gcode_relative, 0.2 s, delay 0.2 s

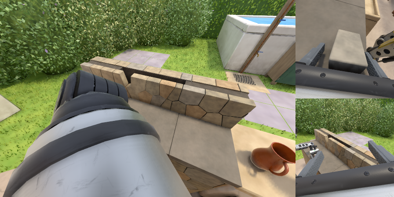R 392 -102 1305, 9 99 -7, 94 -7 33, 110. L 139 429 811, 53 -63 -57, -77 -64 0, 94. Base. Head 63 43. Camera 77 74 1357, 33 65 -69, 89 -45 0

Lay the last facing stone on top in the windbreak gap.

T2 G91 G1 X0.0 Y0.0 Z-0.5 A0.0 B0.0 C0.0 S36.7
